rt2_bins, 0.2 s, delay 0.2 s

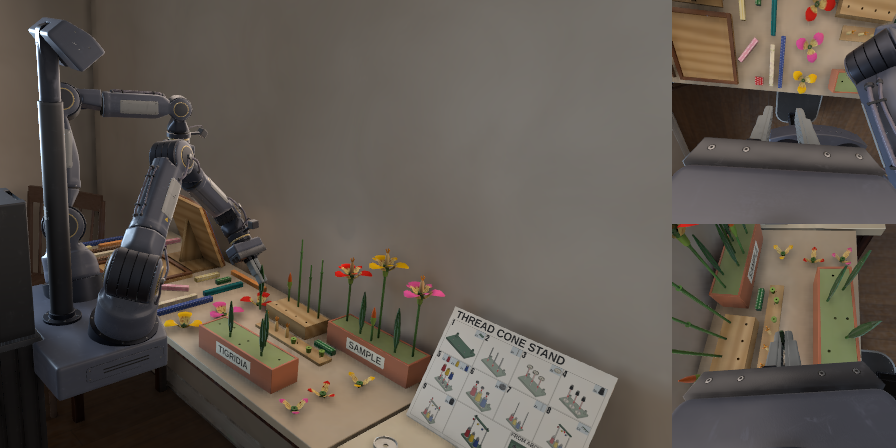R 510 -100 196, 13 -65 -75, -98 -18 -1, 2. L 403 189 435, -1 0 -100, 0 -100 0, 32. Base. Camera -552 -1445 925, 68 67 -30, 72 -69 8

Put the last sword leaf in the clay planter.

0 106 125 123 128 128 120 255 128 128 128 128 128 128 181 128 128 128
